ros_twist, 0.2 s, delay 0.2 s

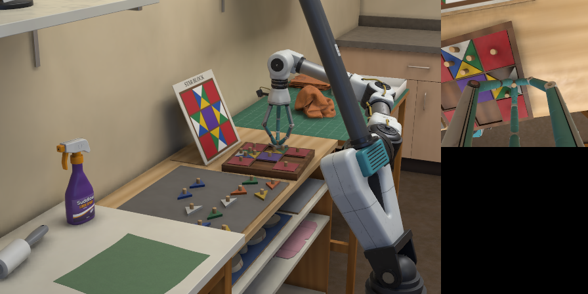R 626 -464 809, 1 0 -100, -51 -86 0, 7, tips 0 -11 198, 7 4 198, -8 5 198. Base. Camera -509 1644 1590, 52 -79 -32, -84 -55 0

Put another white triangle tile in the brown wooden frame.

twist: {linear: {x: -0.002, y: -0.005, z: -0.009}, angular: {x: 0.00, y: 0.00, z: 0.00}}
gripper: {position: 0.000}
thumb: {thumb_x: 0.000, thumb_y: 0.000, thumb_z: 0.000}
index: {index_x: 0.000, index_y: 0.000, index_z: 0.000}
middle: {middle_x: 0.000, middle_y: 0.000, middle_z: 0.000}
cmd_vel: {linear: {x: 0.000, y: 0.000}, angular: {z: 0.00}}
